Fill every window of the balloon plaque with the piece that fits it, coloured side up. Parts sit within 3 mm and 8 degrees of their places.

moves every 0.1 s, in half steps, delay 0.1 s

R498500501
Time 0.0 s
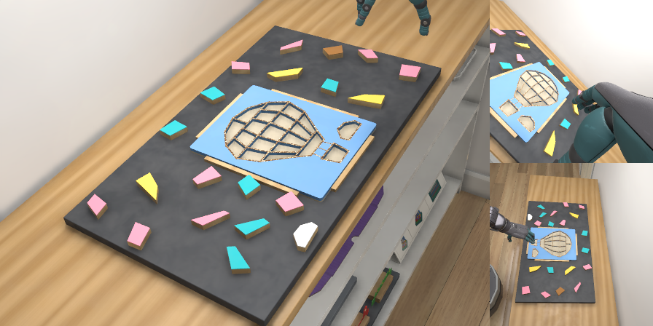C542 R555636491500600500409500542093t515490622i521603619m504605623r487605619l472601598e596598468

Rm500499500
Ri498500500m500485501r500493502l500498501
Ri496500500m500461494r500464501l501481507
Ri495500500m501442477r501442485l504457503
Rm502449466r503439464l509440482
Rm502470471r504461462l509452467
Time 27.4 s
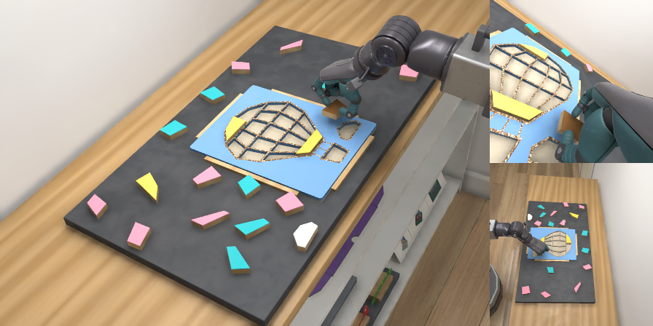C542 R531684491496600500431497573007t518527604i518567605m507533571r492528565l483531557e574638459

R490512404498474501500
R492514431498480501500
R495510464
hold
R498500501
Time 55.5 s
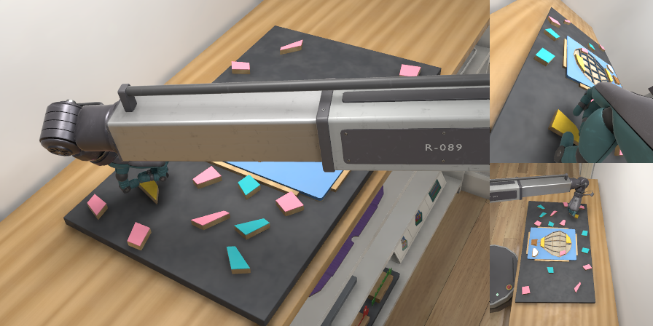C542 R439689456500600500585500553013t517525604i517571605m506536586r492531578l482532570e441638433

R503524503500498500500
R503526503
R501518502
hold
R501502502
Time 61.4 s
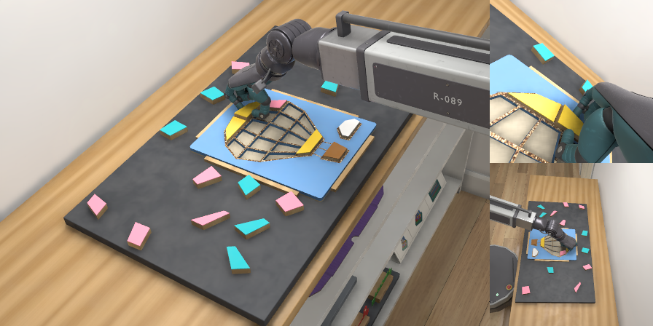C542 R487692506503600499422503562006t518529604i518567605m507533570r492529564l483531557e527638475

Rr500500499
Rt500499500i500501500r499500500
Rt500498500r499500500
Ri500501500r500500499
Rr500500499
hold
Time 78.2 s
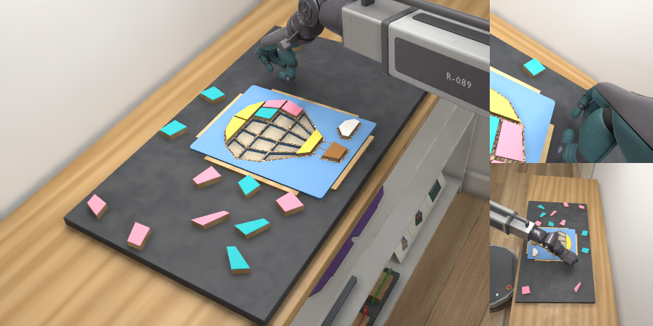C542 R504686534498600499436499577006t518529604i518566605m506536586r491532578l482532570e539634494

R534506624501534497500t500501500m500500501
R531510620501534497500
R526516599501528497500
R519520572501520497500
R510514537
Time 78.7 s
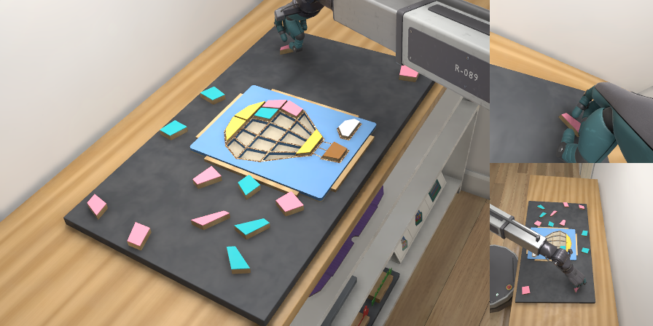C542 R513688564499600499460501592006t518530604i518566605m506536587r491532578l482532570e538636519

R502506512
hold
hold
R498512501
R499524503
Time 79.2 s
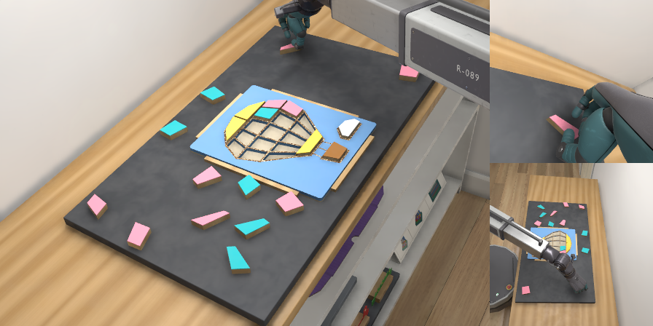C542 R514689569500600500464500593006t518530604i518566605m506536587r491532578l482532570e538637522

R499526503
R498518501
hold
hold
R500500500t500501500i500499500
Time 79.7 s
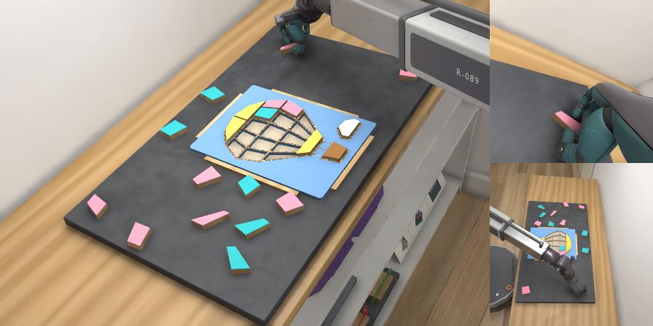C542 R514694569500600500464500593006t518530604i518566605m506536587r491532578l482532570e538641523

Rt500505500i500496500
hold
Ri500496500
Rt500502500i501495499
Rt500499499i500498499m500500499
Rt501502498i501496498m500499496r500499496l501500497
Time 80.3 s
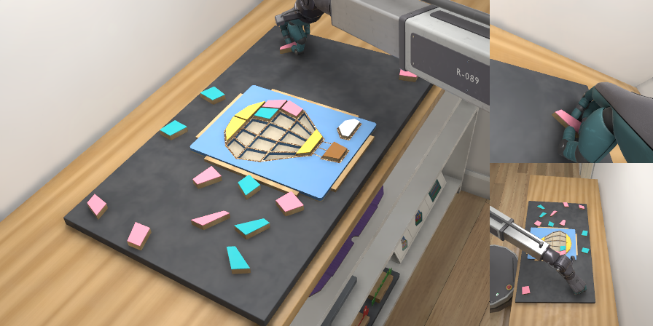C542 R514694569500600500464500593001t517533604i519562605m506536587r491532578l482532570e538641523

Rm500498496l502499496
Rt500505498i501495498m500498496r500499496
R498494501t500505498m500498496r500499496l502499496
R498488501m500498496r500499496l501499496
R497476499m500499496r500499496l501499496
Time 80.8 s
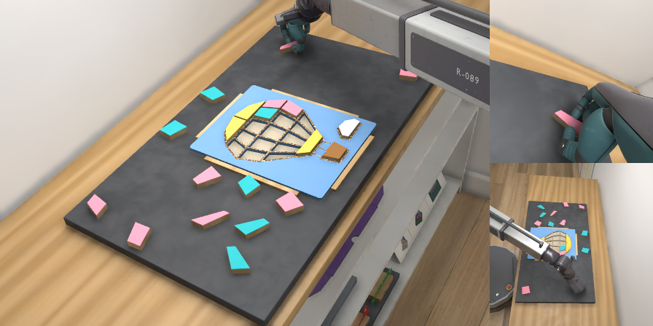C542 R514693569500600500464500593000t518534604i519561604m506534581r492530573l483531564e538641523

R497470499m500499496r500499496l501499496
R498478501m501499496r500499496
Ri501495497m501499496r500499496l500500498
Rm500499496r500499496
hold
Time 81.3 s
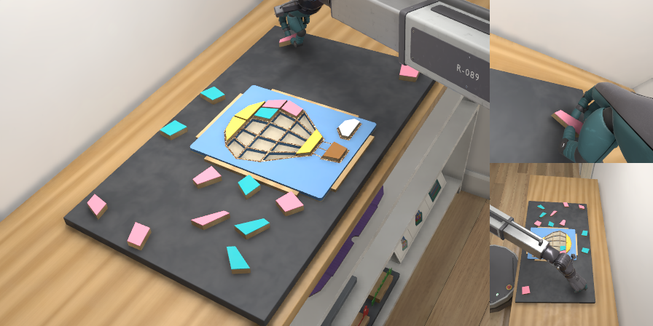C542 R514689569500600500464500593000t518534604i519561604m507532575r492529568l484530559e538637523

R499500496500498500500m500500497r500500496l500501499
R497496478500484500500
R494492456500466500500
R490490436500448500500m500501498r500500497l501501500
R487490422500436500500
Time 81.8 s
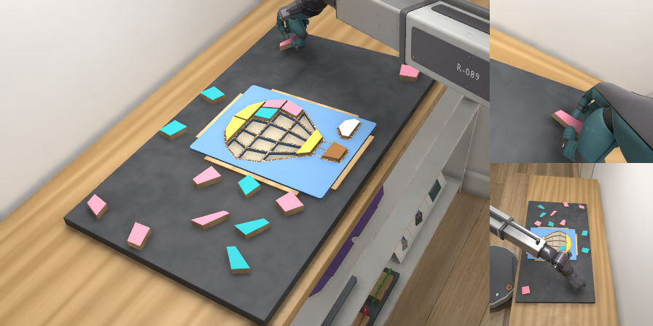C542 R513688563500600500449500586000t518534604i519561604m507532571r492529565l483530557e540636520

R488492418498432501500
R488494418497432499500
R487496416497432499500
R487498416498432501500
R485498416496430501500
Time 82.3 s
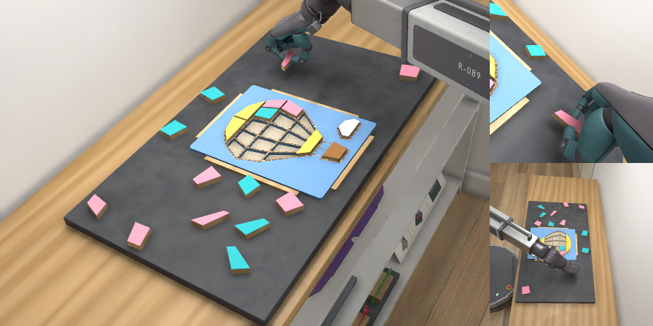C542 R511686542502600501410501543000t518534604i519561604m507533570r492528564l483531557e546634511

R485500416496430499500
R485500416497432499500
R487500416497432499500
R487500416497430499500
R487500416497430499500
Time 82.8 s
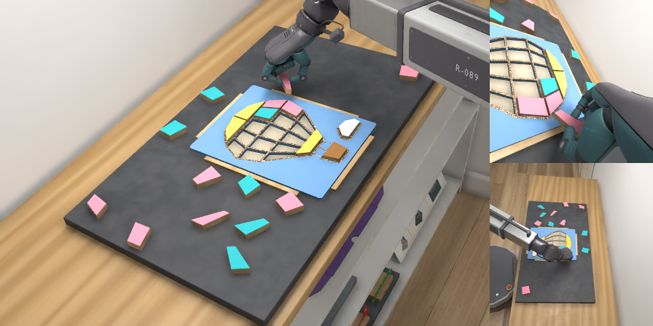C542 R508686520502600501402502483000t518534604i519561604m507533570r492528564l483531557e545634506

R487500416497432499500
R485500414497432499500
R485500416497430499500
R487500416497430499500
R487502416497430499500
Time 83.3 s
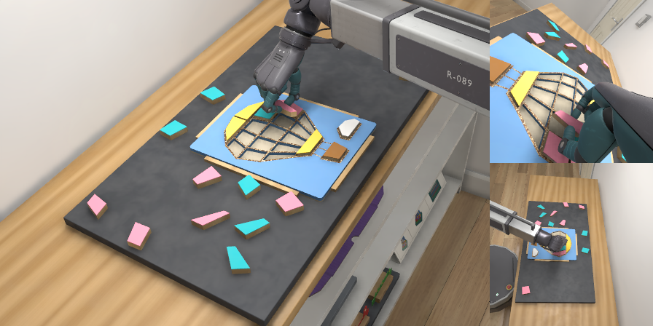C542 R504686498502600503430503429000t518534604i519561604m507533570r492528564l483531557e535634499

R487504414497430499500
R487508416499430498500
R488508418499434498500
R489508434497446499500
R492508450497460499500
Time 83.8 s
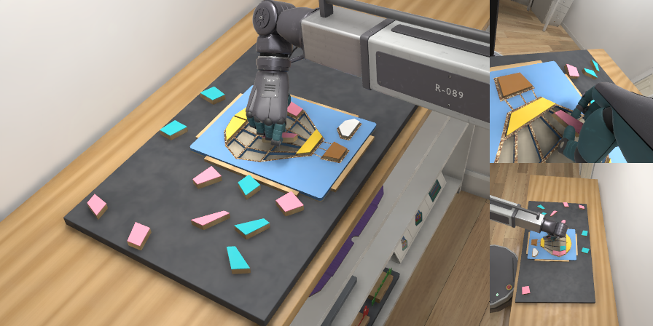C542 R502688477501600504482504402000t518534604i519561604m507533570r492528564l483531557e520635486

R496506474499478498500
hold
hold
hold
hold
R498508501
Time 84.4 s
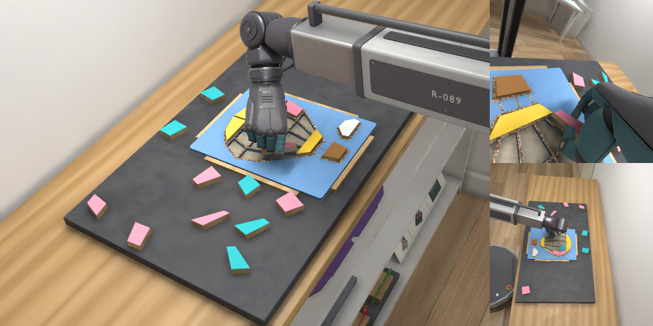C542 R501689472501600503496503400000t518534604i519561604m507533570r492528564l483531557e515636481

R498514501
R498514501
R500510500
R500510500
R501510502i500497499
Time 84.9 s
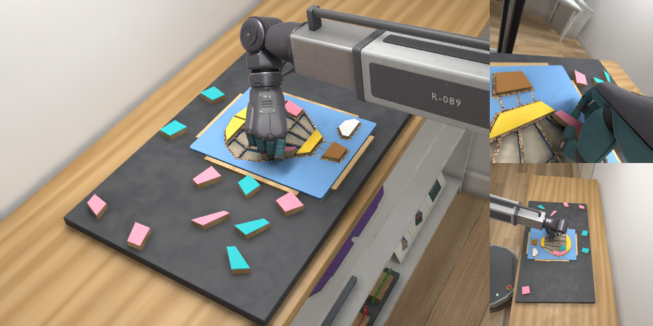C542 R501691472501600503496503400000t518534604i519561604m507533570r492528564l483531557e515638481

Rt500501499i500499499r500500499l500500501
Rt500499500i500501500r499500500l500500501
R498500501r499500500l501500500
Rt500498500r500500499l501500500
Ri500501500r501500500
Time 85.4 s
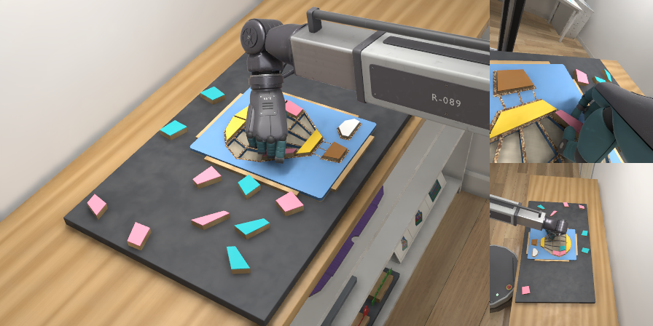C542 R501692472501600503496503400000t518533604i519563605m507533570r492528564l483531557e515639481

Rt500497500i500502500
hold
Rt500499500m500500505r499500503l500500503
Rm500501510l499500508
Ri499500500m499502511r499501508l499500506
